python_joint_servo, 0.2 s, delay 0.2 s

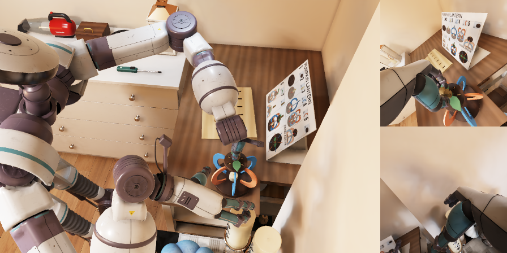R joints 68 48 -12 136 45 -106 104, 636 -257 526, 53 53 -66, 69 -72 -2, 119, tips 21 -14 152, 30 130 154, 6 130 155. L joints 115 26 -103 98 78 -103 148, 707 60 220, -3 -14 -99, -23 -96 15, 21, tips 22 -35 153, 34 -79 154, 9 -75 154. Torso joints 502. Base. Camera 574 -627 1253, -4 62 -79, 100 3 -3
right.servo_j([1.189, 0.831, -0.202, 2.370, 0.778, -1.849, 1.809])
right.gripper.move(0.119)
right.move_thumb(0.021, -0.014, 0.152)
right.move_index(0.030, 0.130, 0.154)
right.move_middle(0.006, 0.130, 0.155)
left.servo_j([2.006, 0.446, -1.796, 1.713, 1.359, -1.798, 2.583])
left.gripper.move(0.021)
left.move_thumb(0.022, -0.035, 0.153)
left.move_index(0.034, -0.079, 0.154)
left.move_middle(0.009, -0.075, 0.154)
torso.move(0.502)
base.move(0.000, 0.000, 0.000)

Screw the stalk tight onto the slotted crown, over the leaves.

right.servo_j([1.187, 0.831, -0.201, 2.370, 0.778, -1.847, 1.809])
left.servo_j([2.005, 0.442, -1.798, 1.711, 1.360, -1.805, 2.582])
left.gripper.move(0.019)
left.move_thumb(0.022, -0.034, 0.153)
left.move_index(0.033, -0.080, 0.155)
left.move_middle(0.009, -0.067, 0.155)
